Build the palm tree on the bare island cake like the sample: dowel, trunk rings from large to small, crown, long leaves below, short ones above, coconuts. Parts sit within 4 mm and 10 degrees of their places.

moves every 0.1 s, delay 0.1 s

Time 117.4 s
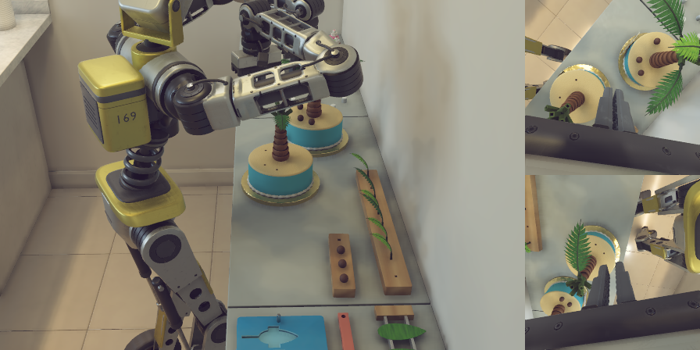C532 R501669609500600500408500460010e543624551 L525673661483595527584500555003e476617688

L484489511504465504500e494480494
L483488512504460505500e496494501
L482488512504459507500
L482488511503459508500
L482489508502459508500
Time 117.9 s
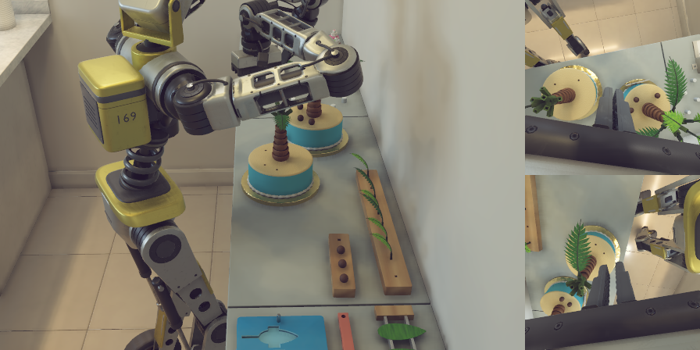C532 R501669609500600500408500460010e543624551 L516666667458590512527500596003e473613689

L482493500501459508500
L484498491499460508500
L491506484498460507500
L499512480497459507500e492505512
L504515478496459507500
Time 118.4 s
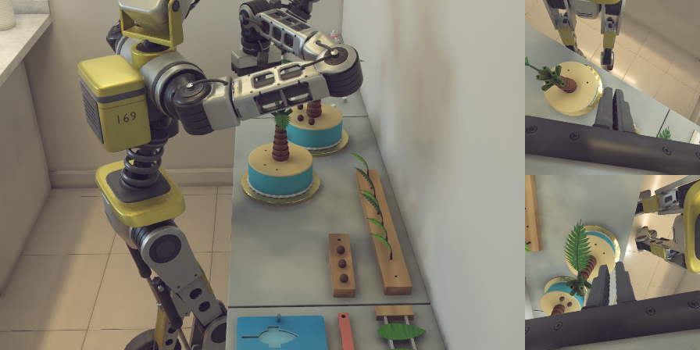C532 R501669609500600500408500460010e543624551 L509667662451583473453501588003e468615697

L507515478495459506500
L508516479494459505500
L509515480494459504500
L510515481493460503500
L510514483493462502500
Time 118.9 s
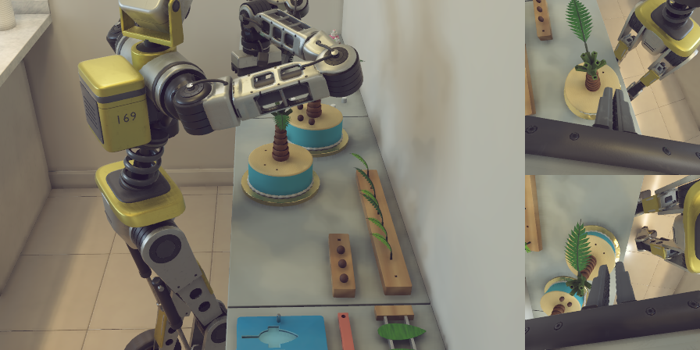C532 R501669609500600500408500460010e543624551 L514676650479574436405500531003e458619707

L508511487494471501500
L506506492496480500500e486498508
L503503496498490500500
hold
hold
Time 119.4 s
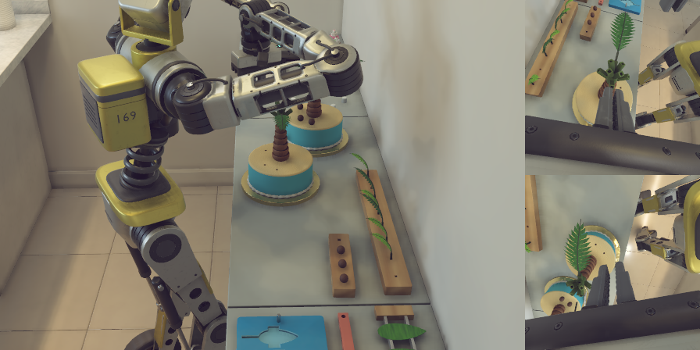C532 R501669609500600500408500460010e543624551 L516679646500569428400500500003e452619712

hold
L500503496502500498500
L500506491503500498500
L500506491502500499500
L500505495
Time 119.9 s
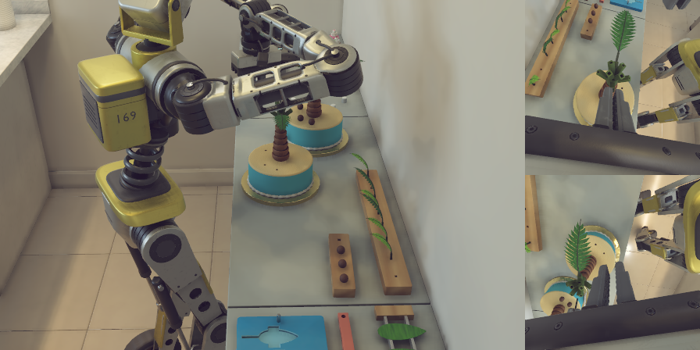C532 R501669609500600500408500460010e543624551 L516681644502571430400502499003e453618711

L500504496
L500504495
L500505494
L500506494
L500506494
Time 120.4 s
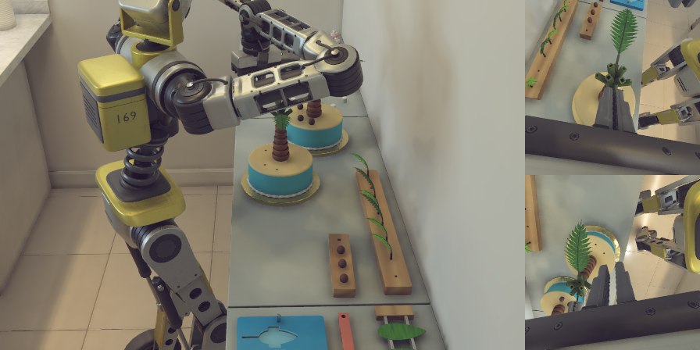C532 R501669609500600500408500460010e543624551 L516683641502571430400502500003e454619710

L500505495
L500503497
hold
hold
R510500495500505500504 L500500499500500500508
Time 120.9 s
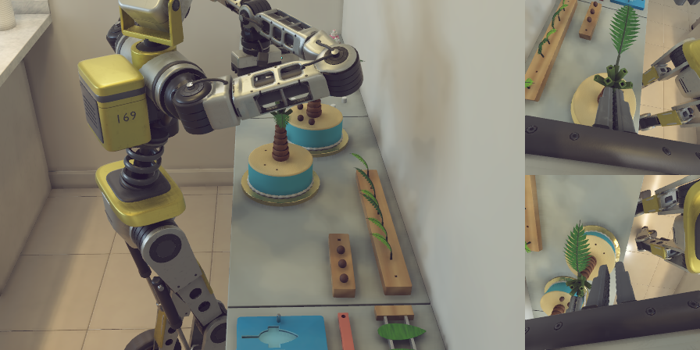C532 R501669609500600500408500460010e543624551 L516685640502571430400502499003e456620710

R523500490500512500500 L500498501
R538500483500520500500 L501491506
R548500478500525500500 L501483514
R554500476500528500500 L499475522
R556500475500529499500e490510459 L498469526
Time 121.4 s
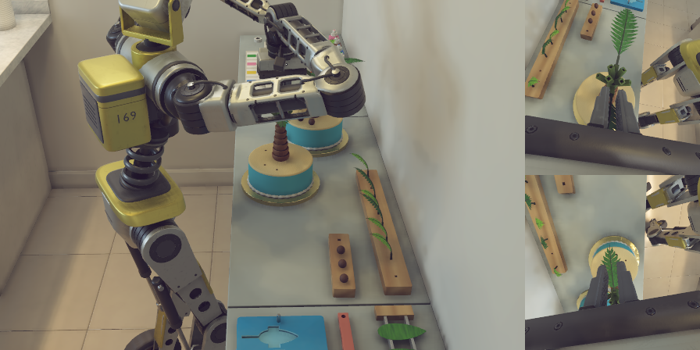C532 R518669601499600500400499491014e542628537 L516680644502571430400502499011e454618710

R556500475500529499500e489507466 L496470527
R556500475500530499500e490507473 L493475524
R556506475499531500500e491507477 L494482519
R554514476500532500500 L496489513
R548527480500533499500 L498495507
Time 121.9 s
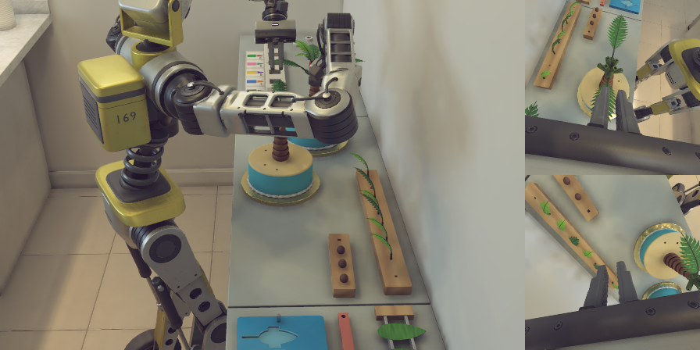C532 R551671585499600500414499551014e536634517 L514666657502571430400502499011e444615714

R541540483499533499500
R533549486499532499500 L500500500
R528554488500530499500
R525556490500529499500
R525556490500529499500
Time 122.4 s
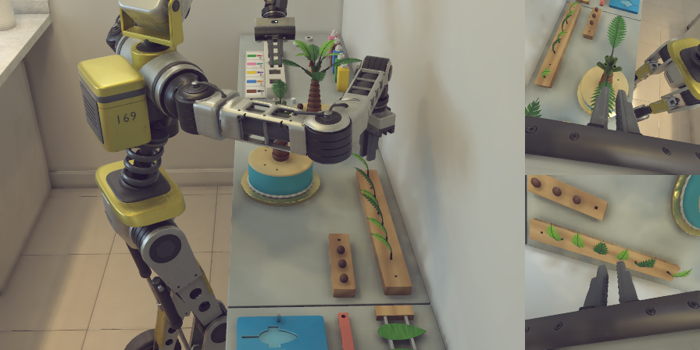C532 R567694578499600499452500588014e535641514 L513666657502571430400502499011e444615714

R524554490500529499500e503513505
R522550491501526499500
R517538494501520499500
R511526496500514500500
R506512498500507499500
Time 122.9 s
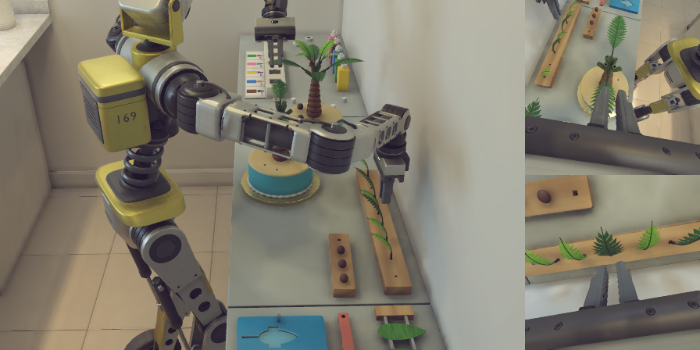C532 R578720572499600499498501600014e536650517 L514666657502571430400502499011e444615714

hold
R500500500500500500500
hold
hold
R498502502
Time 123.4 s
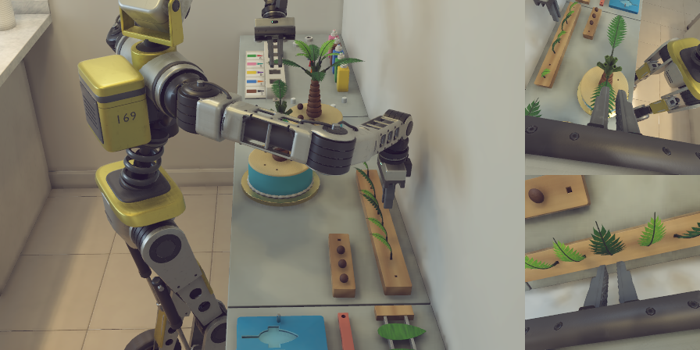C532 R579721572500600500500500600014e536650517 L514666657502571430400502499011e444615714

R497506502501499500500
R501515501
R505523500
R505524501
R504521500
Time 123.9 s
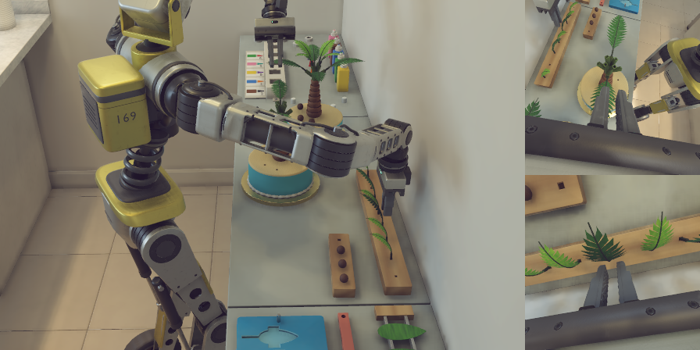C532 R580729573500600500499500600014e537652518 L513666657502571430400502499011e444615714

R502517500
R500515499
R499513500
R499510500
R499506500
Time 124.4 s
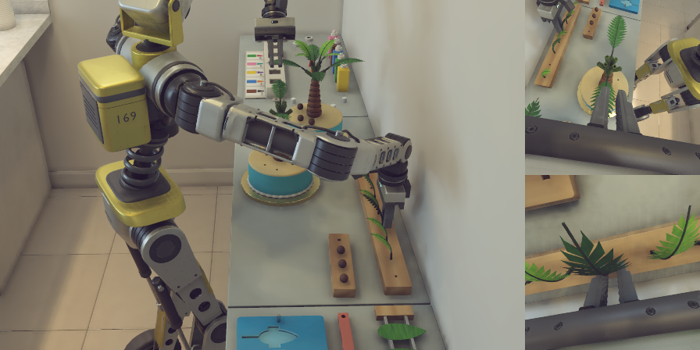C532 R580738573500600500499500600014e537656521 L513666657502571430400502499011e444615714

hold
hold
R500499500500500500492
hold
hold
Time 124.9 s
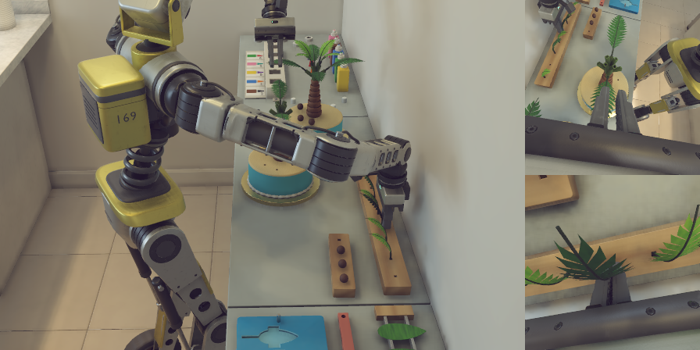C532 R580738573500600500499500600003e537656521 L513666657502571430400502499011e444615714

hold
R500498500
R499491500
R499483500
R499480500
R499481500
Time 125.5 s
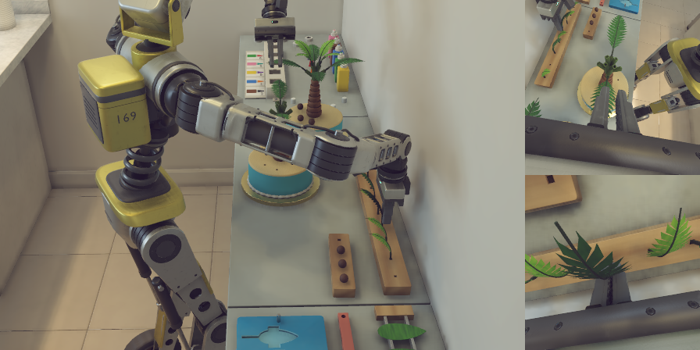C532 R580733573500600500499500600003e537655520 L513666657502571430400502499011e444615714

R500488500
hold
hold
hold
R496490503500500498500
R491479507500500496500
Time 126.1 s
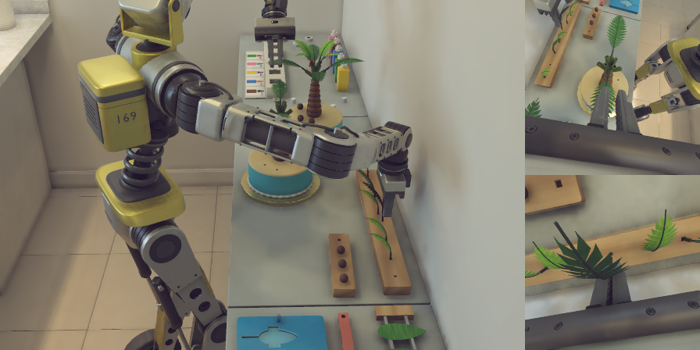C532 R580729573500600500499500600003e537653518 L513666657502571430400502499011e444615714

R486465511500500493500
R483455514500500492500e496482490
R480449516500500491500
R479448517500500491500
R479447517500500491500
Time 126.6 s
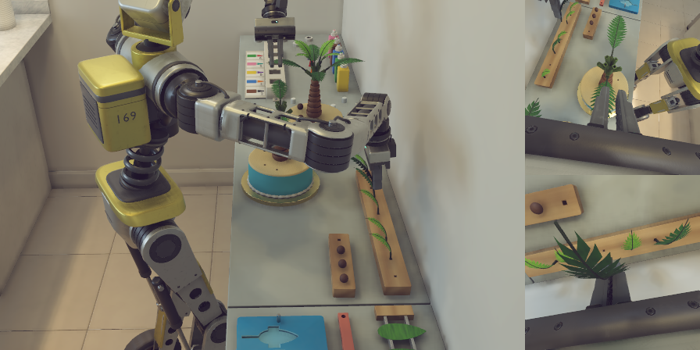C532 R572709579513599500499500600003e535646514 L513666657502571430400502499011e444615714

R480447517500500491500
R479447518500500491500
R478448518500500490500
R475450520500500490500e507477520
R471455523500500490500e508474526
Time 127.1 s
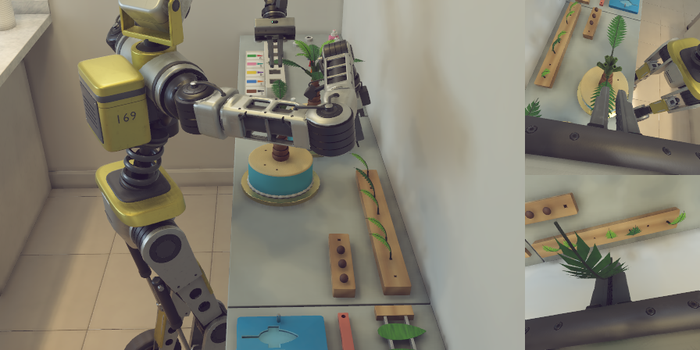C532 R559678590533594500499500600003e537635519 L513666657502571430400502499011e444615714

R465465528500500490500e509473534
R459476532500500490500e505463541
R456488534500500490500e500456548
R454497535500500490500e493453555
R454505535501500490500e487458563
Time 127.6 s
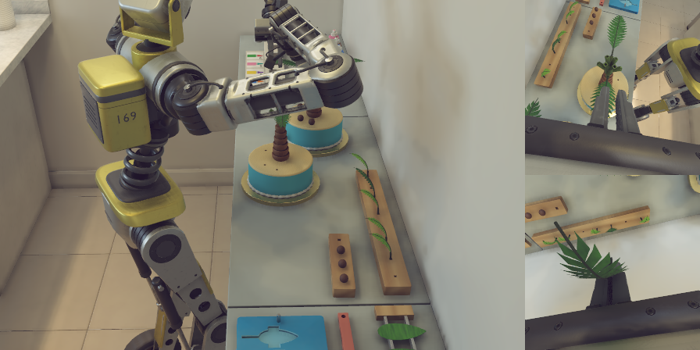C532 R539664606551586500499500600003e538614543 L513666657502571430400502500011e444615714

R454511535501500490500e481464569
R456518533500500491500e478478574
R457522532500500491500e470485575
R459525530501500491500e462489571
R463525528501500492500e461498564
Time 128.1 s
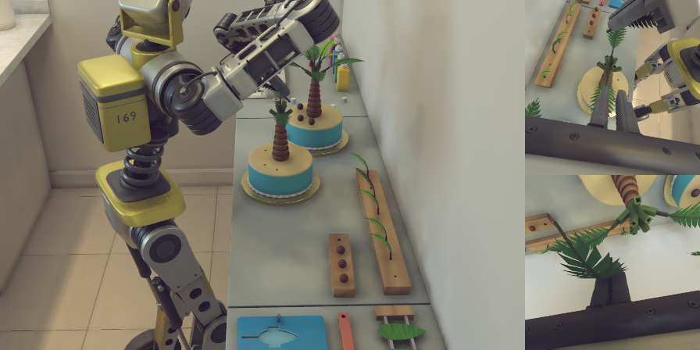C532 R515672625566575500500501600003e524601582 L514666657502571430400502500011e444615714

R471520521500499494500
R481514514500499496500
R491506507
hold
R500500500
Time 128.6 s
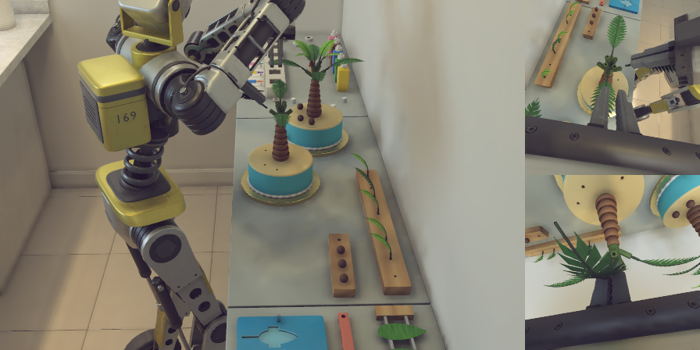C532 R504680633572569500499501600003e515604598 L513666657502571430400502500011e444615714

hold
R500501501
R502503502
R504505503500500501500
R504505503
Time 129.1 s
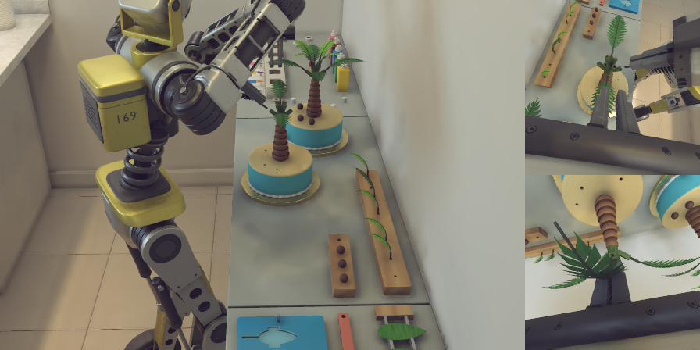C532 R505681633572569500499500600003e515604598 L513666657502571430400502499011e444615714

R504504501500501501500
R504504500
R505504500500500500500
R506504500
R507505500
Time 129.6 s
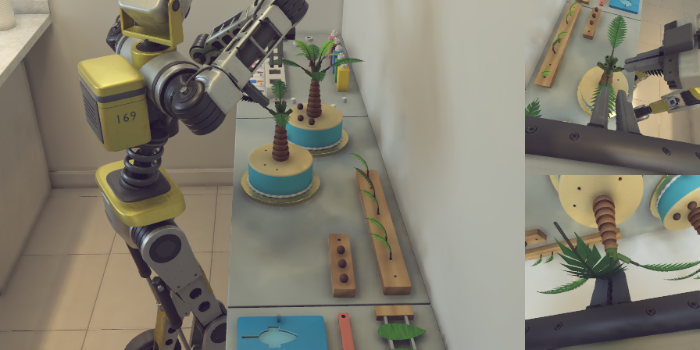C532 R508683634571570500500500600003e517606597 L513666657502571430400502499011e444615714

R506505500
R505505500
R503503500
hold
R500500500
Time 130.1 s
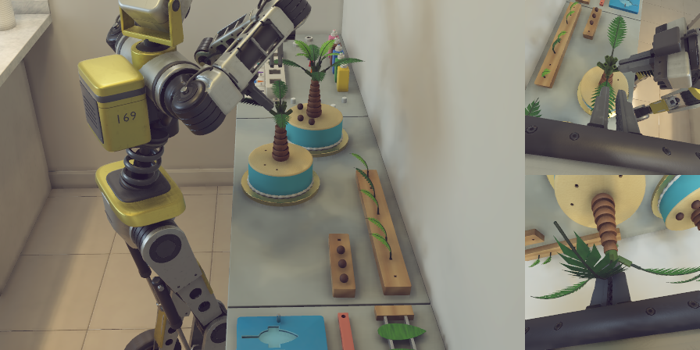C532 R510685634571570500500500600003e518607597 L513666657502571430400502499011e444615714

hold
R500500500500500500507
hold
hold
hold
R499499500
